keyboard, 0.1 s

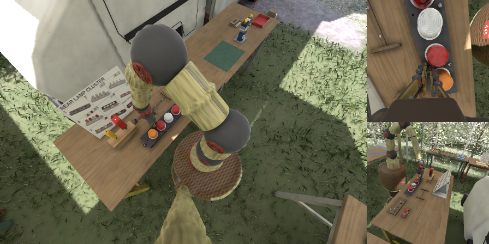R -204 831 333, 1 100 0, 62 -1 -78, 8. Base. Camera 897, 0 92 39, 100 0 0

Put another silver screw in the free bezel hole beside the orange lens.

> f1 x8
